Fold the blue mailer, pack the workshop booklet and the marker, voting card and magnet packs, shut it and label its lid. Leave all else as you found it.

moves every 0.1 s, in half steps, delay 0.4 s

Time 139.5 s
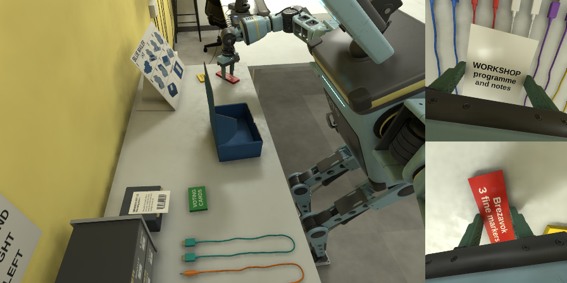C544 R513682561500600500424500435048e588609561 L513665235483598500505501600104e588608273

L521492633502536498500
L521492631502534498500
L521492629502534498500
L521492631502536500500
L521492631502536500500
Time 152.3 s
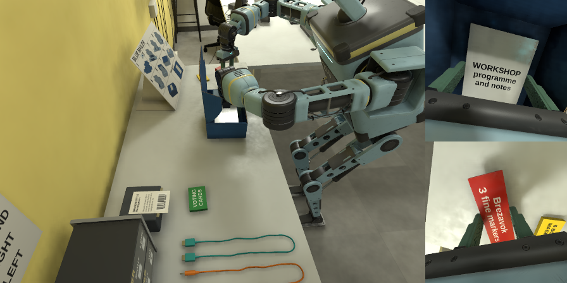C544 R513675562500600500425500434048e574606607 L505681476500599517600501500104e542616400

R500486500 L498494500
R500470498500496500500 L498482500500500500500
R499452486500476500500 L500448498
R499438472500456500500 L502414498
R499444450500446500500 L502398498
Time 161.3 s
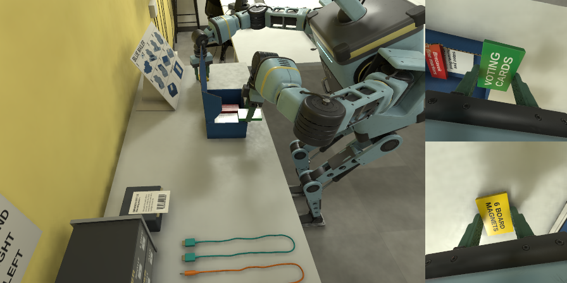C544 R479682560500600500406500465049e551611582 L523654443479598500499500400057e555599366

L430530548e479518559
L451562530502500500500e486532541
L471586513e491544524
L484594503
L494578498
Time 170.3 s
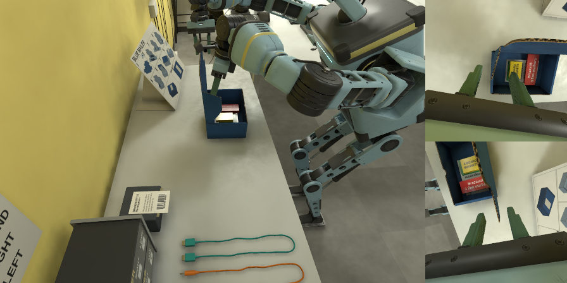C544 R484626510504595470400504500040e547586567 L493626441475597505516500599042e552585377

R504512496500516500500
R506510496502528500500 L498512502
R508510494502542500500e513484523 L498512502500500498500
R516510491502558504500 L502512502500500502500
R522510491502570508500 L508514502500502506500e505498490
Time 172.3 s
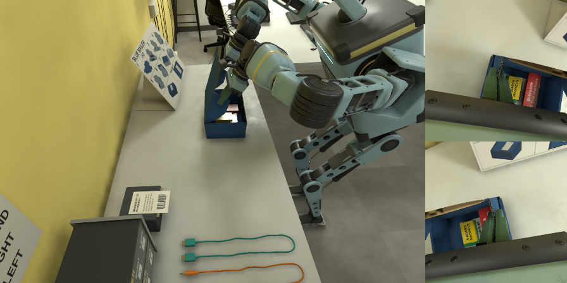C544 R499640500442581502507502600002e553572569 L498640443442581497493498600002e553590372

R516522503499502520500e485520487 L516518499503498522500
R508514502499502510500e492512490 L510512499505498512500
hold
hold
hold
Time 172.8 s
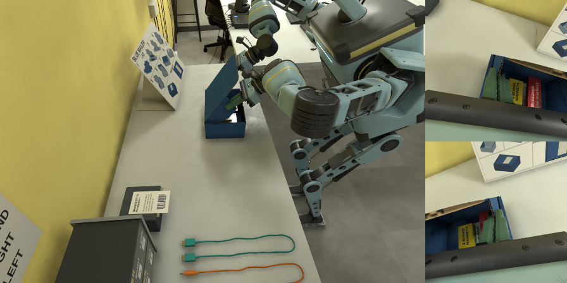C544 R506645500420560502506505600002e551574566 L505646443420560497493496600002e553596370

L502500498502502498518
L504498498
L520488499e506484494
L534476500
L540470500
L540474498504500498520
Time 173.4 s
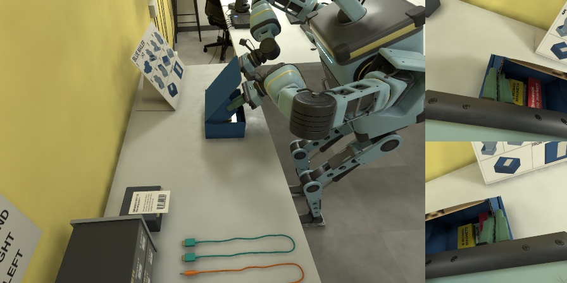C544 R507646499418557503507505600002e550575564 L505647444418557497493496600005e553598370

L527482485523500481500
L514492469544502464500
L508496462556504455500
Re500504502 L508496462558504453500e603520403
L508492464560504453500e598518419
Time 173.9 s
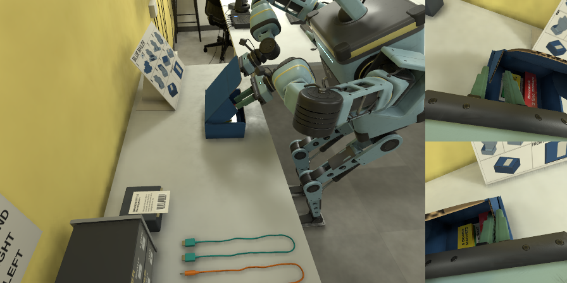C544 R507646499418557503507505600002e550575564 L514641443419558499494493600034e554594369

L508488466560504453500
L506482468558504455500
L503474474558504457500e549540474
L499468482558504455500e531546482
L499464490560504453500
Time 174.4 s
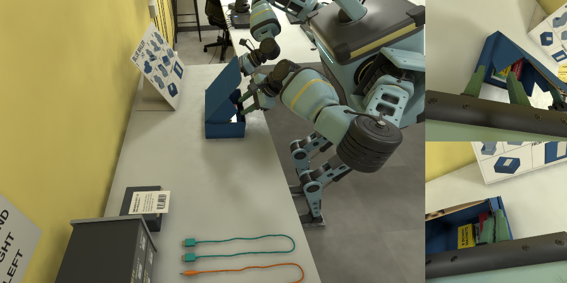C544 R507646499418557503507505600002e550575564 L517639434446577535485451586040e577599344

L498460502560506453500
L497464512560506453500
L493466522560504455500
L493472528560504453500
L496478534558506453500
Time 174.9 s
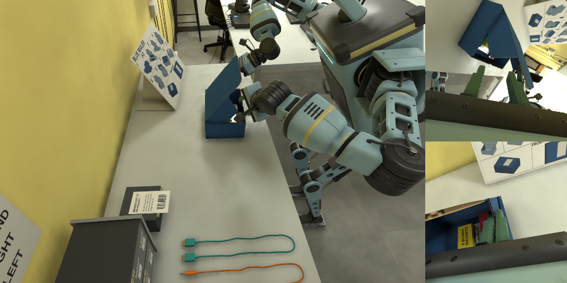C544 R507646499418557503507505600002e550575564 L518632428477562575460423551040e589608337

L496482536556504455500
L498488542539502470500
L501496550
L501498554
L501500552
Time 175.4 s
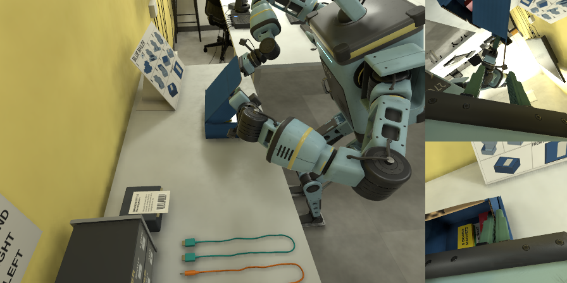C544 R507646499418557503507505600002e550575564 L517624433498517599430430511040e584618340

L502502532
L501502512
hold
hold
L500500500500500500460
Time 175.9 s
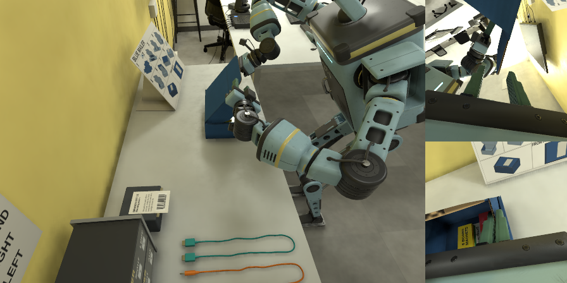C544 R507646499418557503507505600002e550575564 L516623446500500600421438500040e578624345

hold
hold
hold
hold
L500502500
R498502502500502498518
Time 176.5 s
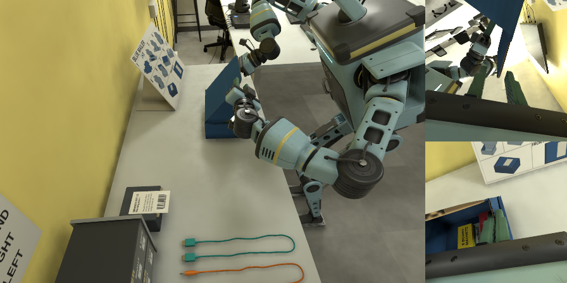C544 R507646499418557503507505600002e550575564 L517623448500500600421438500026e578624346

hold
R506496502
R524482499
R538472498
R540472500e512474501
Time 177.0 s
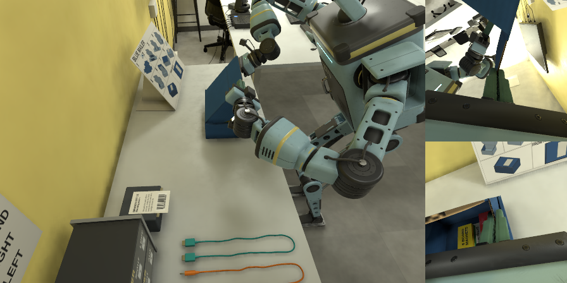C544 R507646500417556503507505600003e550575564 L516622448500500600422438500002e578624346

R531476510
R512486535e516504547
R497494558e522526579 L504506500500500504500
R491498567e528530587 L512512501499500518500
R485480557500498494540e540518582 L518520501500500532500
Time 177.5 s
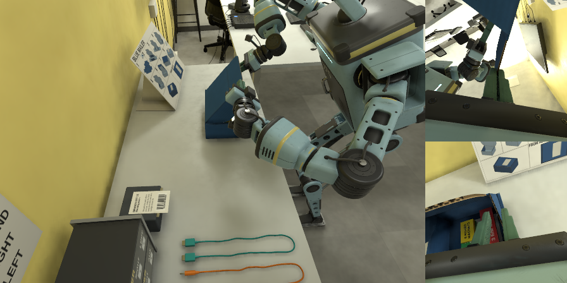C544 R513642500418557503507505600020e552572565 L516622448500500600422438500002e578624346

R470442540501498480500e548504572 L522526501500500542500
R450428509502498468500 L524530499501500550500
R430450467500496464500 L522532499501500558500
R423482434500494464500 L518532499501500562500e516520497
R426508420500496464500 L514532499501500562500e514520499
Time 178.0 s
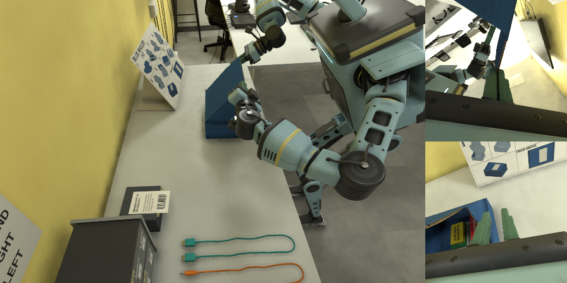C544 R513638513419559503507505600024e559575583 L519624448500500600430428500002e579626345

R440524413500496464500 L510530499501500562500e512524501
R455540408500496464500 L504528500503500562500e510526503
R469552405502496464500 L500528498503498564500
R477556403502496464500 L496528498501498566500
R481556409500496468500 L492526498501500564500
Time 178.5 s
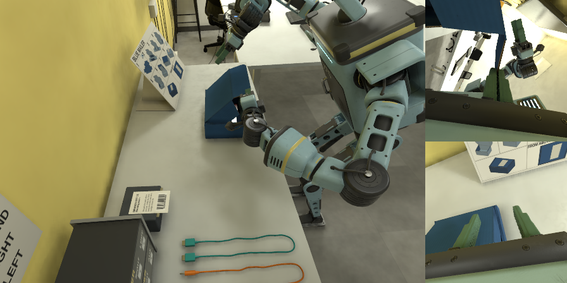C544 R496628504442582501505502600060e556572575 L524633448501500600474403500002e584632344

R484550419501496472500 L490522501503500558500
R486546429501498474500 L490520501503500554500
R500536452499498482500 L486520501503498556500
R513528483500500494500 L484520501503498562500
R520524501 L482518501503498562500
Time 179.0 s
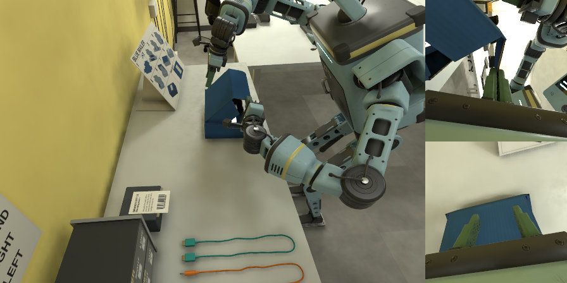C544 R488641478473596500502500600060e543583544 L524641447501501600531405500002e586639346

R522524503 L482514501503500556500
R516516501 L488508501502500534500
L498502500502500508514
L506494500501500488510
L510492501503500476500
